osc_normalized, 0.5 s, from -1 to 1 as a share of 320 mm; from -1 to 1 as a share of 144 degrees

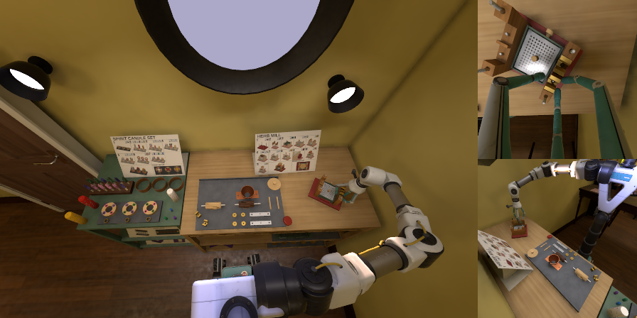R 428 -668 91, 5 2 -100, -59 -81 -4, 33, tips 0 -37 199, 14 8 199, -14 9 199. Base. Camera 44 -20 1184, 54 -4 -84, -8 -100 -1

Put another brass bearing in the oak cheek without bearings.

[-0.008, 0.009, 0.107, 0.000, 0.000, 0.000, 0.64, 0.000, 0.000, 0.000, 0.000, 0.000, 0.000, 0.000, 0.000, 0.000, 0.000, 0.000, 0.000]
